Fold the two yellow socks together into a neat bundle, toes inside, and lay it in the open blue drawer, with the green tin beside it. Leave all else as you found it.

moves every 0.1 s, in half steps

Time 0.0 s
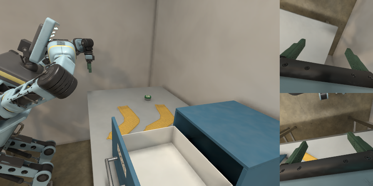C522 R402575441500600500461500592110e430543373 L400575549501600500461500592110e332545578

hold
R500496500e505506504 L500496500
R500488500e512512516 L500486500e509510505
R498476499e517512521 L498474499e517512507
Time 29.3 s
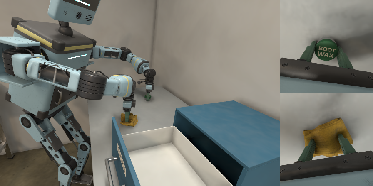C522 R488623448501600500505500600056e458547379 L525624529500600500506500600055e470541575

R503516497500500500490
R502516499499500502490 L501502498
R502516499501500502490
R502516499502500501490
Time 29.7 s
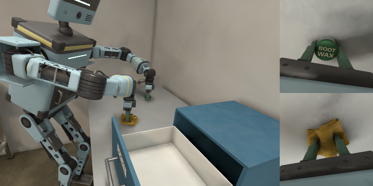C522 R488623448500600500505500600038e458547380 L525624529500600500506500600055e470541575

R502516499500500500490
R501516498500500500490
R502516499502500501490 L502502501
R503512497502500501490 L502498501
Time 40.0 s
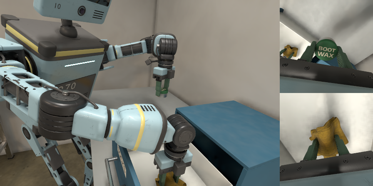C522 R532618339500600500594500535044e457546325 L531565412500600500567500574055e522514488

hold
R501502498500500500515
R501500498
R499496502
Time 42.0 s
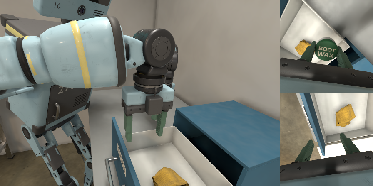C522 R504561326500600500594500534073e432517299 L523576373499600500565500576055e518519450

R423500464 L488556438
R445500474 L493572465
R472500488 L499570487498498499500
L501552498
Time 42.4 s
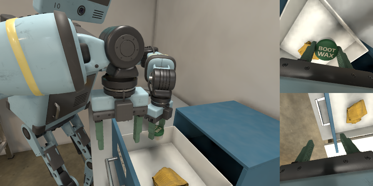C522 R492561320500600500594500534073e420518292 L521589364500600500564500577055e514528440

R499500502 L499528502
hold
hold
hold
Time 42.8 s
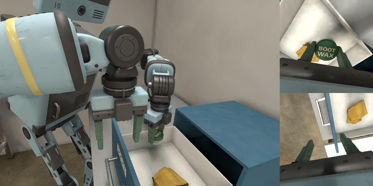C522 R492561320500600500594500534073e420518292 L521593364500600500564500577055e514529440

L501526498
L503556497
L502580494
L502584494
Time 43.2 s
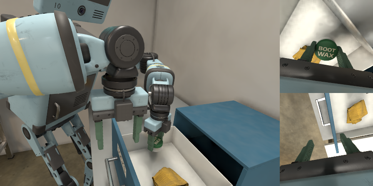C522 R492561320500600500594500534073e420518292 L521603363500600500564500577055e514535439

L501574496
L501558498
L500546500
L500534500
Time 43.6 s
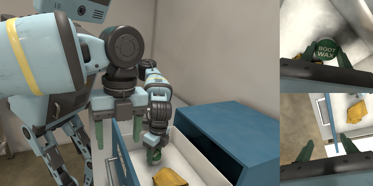C522 R492561320500600500594500534073e420518292 L522616362500600500564500577055e512543437

L500518500
hold
hold
L500502500500500500522
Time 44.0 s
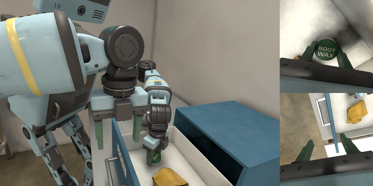C522 R492561320500600500594500534073e420518292 L522619362500600500564500577055e511545436

hold
hold
hold
L500496500
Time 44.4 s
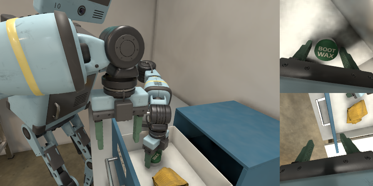C522 R492561320500600500594500534073e420518292 L522619362500600500564500577077e511545436

L500478500
L500452500
L500428500e509452505
L500412500
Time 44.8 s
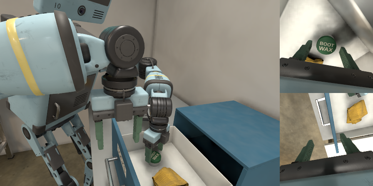C522 R492561320500600500594500534073e420518292 L522610362500600500564500577077e513539437

L502402501
L501402498
L500404500
L502404501
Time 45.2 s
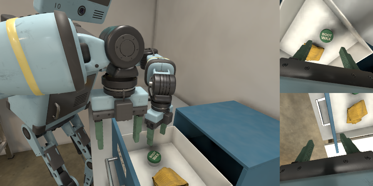C522 R492561320500600500594500534073e420518292 L522589362500600500564500577077e514527439

L506402500
L514408502
L534418505
L554430509
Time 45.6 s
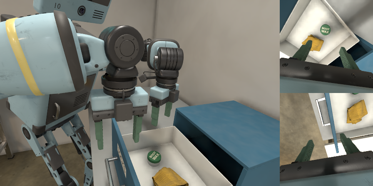C522 R492561320500600500594500534073e420518292 L524571363500600500564500577077e512518439

L553450511
L540468507
L522484504
hold
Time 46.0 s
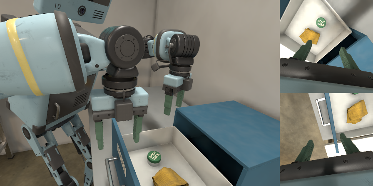C522 R492561320500600500594500534073e420518292 L534561365500600500564500577077e511515438

hold
hold
hold
hold
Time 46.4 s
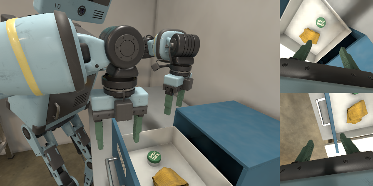C522 R492561320500600500594500534073e420518292 L534561365500600500564500577077e511515438

hold
hold
hold
hold
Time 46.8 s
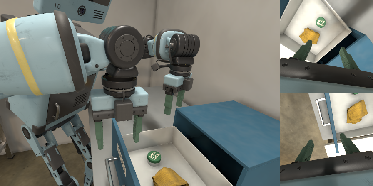C522 R492561320500600500594500534073e420518292 L534561365500600500564500577077e511515438

done
